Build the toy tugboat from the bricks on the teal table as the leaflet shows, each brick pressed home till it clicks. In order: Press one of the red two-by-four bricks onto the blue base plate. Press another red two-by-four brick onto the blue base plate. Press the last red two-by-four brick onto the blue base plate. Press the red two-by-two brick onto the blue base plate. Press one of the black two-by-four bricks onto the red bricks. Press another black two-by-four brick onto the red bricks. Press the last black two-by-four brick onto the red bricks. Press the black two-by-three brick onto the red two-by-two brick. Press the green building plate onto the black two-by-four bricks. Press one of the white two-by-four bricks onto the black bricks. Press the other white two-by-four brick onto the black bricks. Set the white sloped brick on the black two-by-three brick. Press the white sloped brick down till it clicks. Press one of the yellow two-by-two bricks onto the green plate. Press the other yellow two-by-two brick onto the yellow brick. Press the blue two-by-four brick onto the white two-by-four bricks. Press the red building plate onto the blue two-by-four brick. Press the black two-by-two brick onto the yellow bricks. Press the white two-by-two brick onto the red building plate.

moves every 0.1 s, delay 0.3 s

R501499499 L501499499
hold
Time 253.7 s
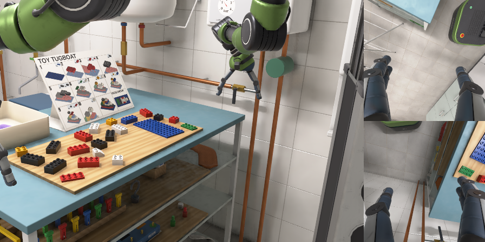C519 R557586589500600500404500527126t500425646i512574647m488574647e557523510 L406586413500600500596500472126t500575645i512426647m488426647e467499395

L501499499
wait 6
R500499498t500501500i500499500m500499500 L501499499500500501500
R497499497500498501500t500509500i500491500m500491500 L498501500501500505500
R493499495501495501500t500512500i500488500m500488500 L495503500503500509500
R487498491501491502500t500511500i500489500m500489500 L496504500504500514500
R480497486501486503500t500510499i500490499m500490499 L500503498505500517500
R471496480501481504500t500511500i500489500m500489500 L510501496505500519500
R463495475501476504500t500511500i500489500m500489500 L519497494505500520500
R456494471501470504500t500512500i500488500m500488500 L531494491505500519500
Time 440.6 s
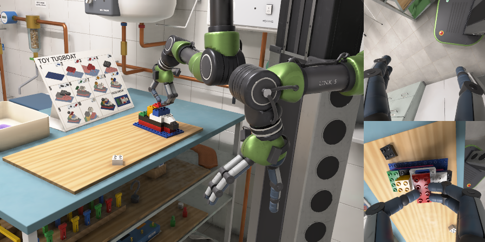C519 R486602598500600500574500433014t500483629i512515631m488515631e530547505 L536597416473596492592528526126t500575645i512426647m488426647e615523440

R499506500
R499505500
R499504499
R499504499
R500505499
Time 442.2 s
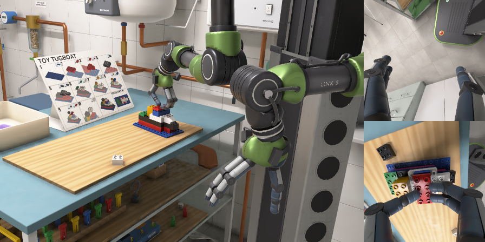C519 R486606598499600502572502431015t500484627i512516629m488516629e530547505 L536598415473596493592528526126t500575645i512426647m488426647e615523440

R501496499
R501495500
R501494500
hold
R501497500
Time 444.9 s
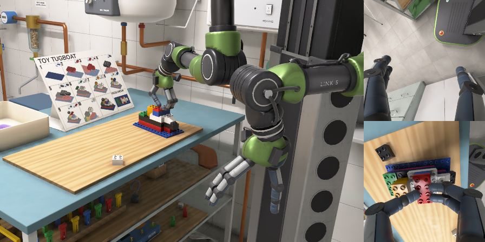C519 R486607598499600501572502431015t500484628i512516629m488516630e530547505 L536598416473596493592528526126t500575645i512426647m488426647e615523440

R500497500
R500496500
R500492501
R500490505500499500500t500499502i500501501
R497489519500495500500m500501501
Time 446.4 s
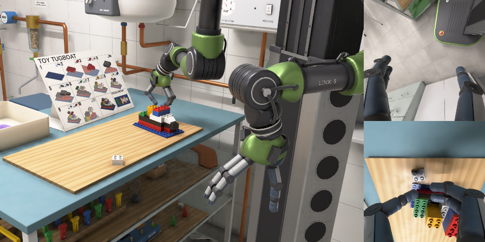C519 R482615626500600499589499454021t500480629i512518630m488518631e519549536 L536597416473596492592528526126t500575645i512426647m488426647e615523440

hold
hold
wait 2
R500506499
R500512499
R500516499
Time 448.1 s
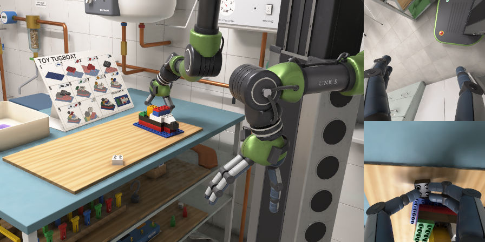C519 R482624628500600500590500456014t500484630i512515631m488515631e518549539 L536597416473596492592528526126t500575645i512426647m488426647e615523440

hold
R500499499
R500494499
R500483498
R499469497500501500500
R498456491500503500500
R497447483500506500500
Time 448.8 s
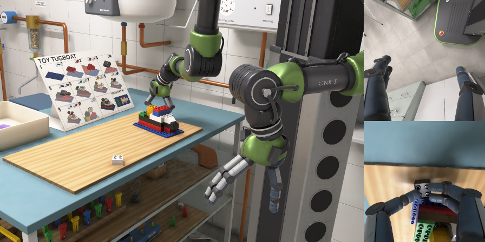C519 R482624628500600500589500455015t500484629i512515630m488515631e519549539 L536597416473596492592528526126t500575645i512426647m488426647e615523440

R495445472500510500500
R494450461500514500500
R492462454500516500500
R492477452500517500500
R493491459500514500500
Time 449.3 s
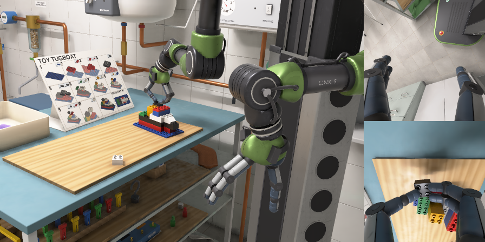C519 R481606623500600500586500449015t500484629i512515630m488515631e521550529 L536597416473596492592528526126t500575645i512426647m488426647e615523440

R495501472500510500500
R498504485
R499504494t500507497i500495498m500495498
hold
hold
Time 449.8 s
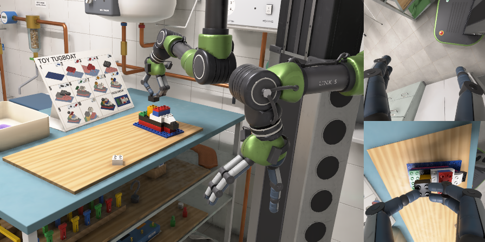C519 R477599607500600500574500433015t500484629i512515630m488515631e526549517 L536597416473596492592528526126t500575645i512426647m488426647e615523440

Ri500495497
hold
hold
hold
hold
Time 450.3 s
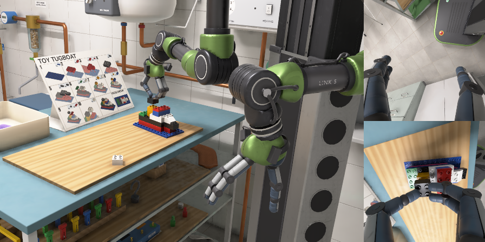C519 R477599606500600500574500432015t500484629i512515631m488515631e527549516 L536597416473596492592528526126t500575645i512426647m488426647e615523440

hold
R500502500499500501500
R501504499
R501506499
R501507499500499501500
R500507500
R500506500
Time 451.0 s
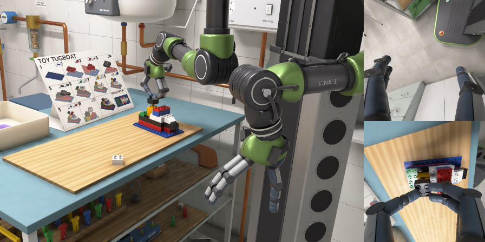C519 R477600606499600499574500432015t500484629i512515630m488515631e527549516 L536597416473596492592528526126t500575645i512426647m488426647e615523440

R500504499500500500500
R499503499
R500505499
R500508500
R500512500t500507496i500494497m500494497
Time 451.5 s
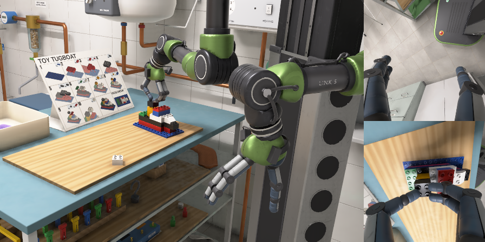C519 R477603606499600499574500433015t500484629i512515630m488515631e527549516 L536597416473596492592528526126t500575645i512426647m488426647e615523440

R500515499t500508495i500493497m500493497
R501514499t500510494
Rt500509496m500492497
hold
R500512499
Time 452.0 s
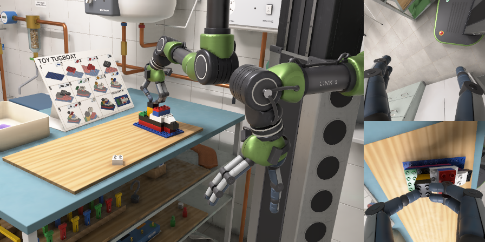C519 R477604606498600500574502433015t500484628i512516630m488516630e526549516 L536597416473596492592528526126t500575645i512426647m488426647e615523440

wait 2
R500507499t500504498i500496499m500495499
R500503499t500500501i500499500m500499500
R500500500t500499500i500501500m500501500
R500498500t500499500
R500497500
R500496499i500501500
R500493498500499500500
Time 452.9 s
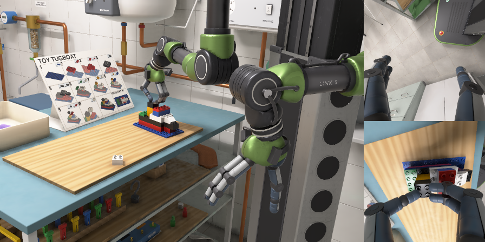C519 R477604606499600500574501433015t500484627i512516629m488516630e527549516 L536597416473596492592528526126t500575645i512426647m488426647e615523440

R499490495500497500500t500499501m500502500
R496490485500490500500t500498502i500501501m500502501
R492492471500480500500
R488499453500467500500t500498501i500501501
R484507439500457500500
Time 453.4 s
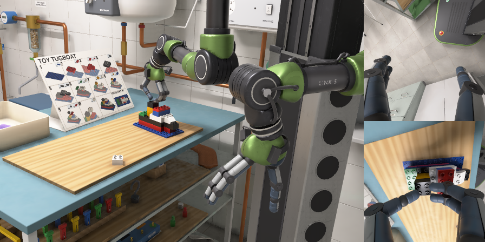C519 R477602605499600499575500434018t500483628i512517630m488518630e527549515 L536597416473596492592528526126t500575645i512426647m488426647e615523440

R481512430500449500500
R480515427500445501500
R479516427500442501500
R479517427500442501500
R480516428499441501500
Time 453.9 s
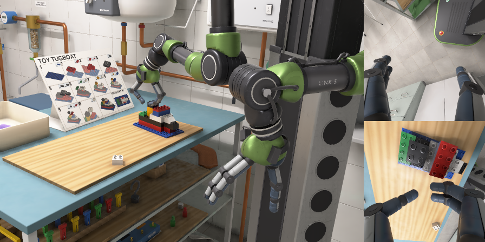C519 R471603585500600500598500480021t500480629i512518631m488519630e534547508 L536597416473596492592528526126t500575645i512426647m488426647e615523440

R481516429499441500500
R483515429499441500500
R485515429499442500500
R489515430499442500500
R492515432498443500500
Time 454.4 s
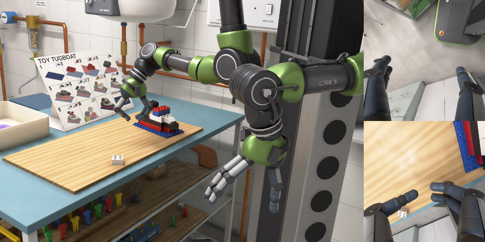C519 R462609556500600501581499558021t500480629i512518631m488519630e542546511 L536597416473596492592528526126t500575645i512426647m488426647e615523440

R495514437498448500500
R498512445498455500500
R499509459499466500500
R499506472499477500500
R500503485499487499500
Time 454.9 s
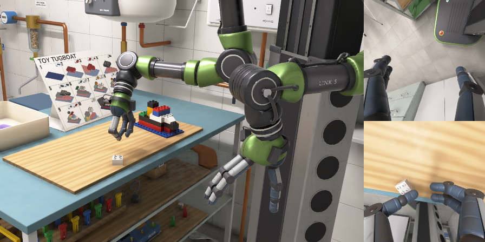C519 R457615529500600501517499599021t500480629i512518631m488519630e541548522 L536597416473596492592528526126t500575645i512426647m488426647e615523440

R499501493
hold
hold
hold
hold
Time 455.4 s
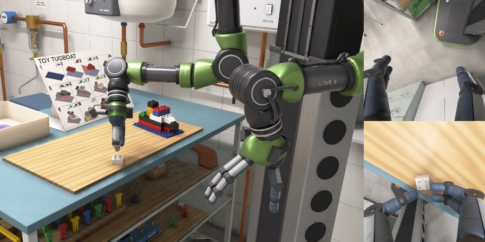C519 R456617520500600500490500600021t500480629i512518631m488519630e538548525 L536597416473596492592528526126t500575645i512426647m488426647e615523440

hold
R500506500
R500512500
R500516500
R500516500
R500514500
R500510500t500504500i500496500m500496500
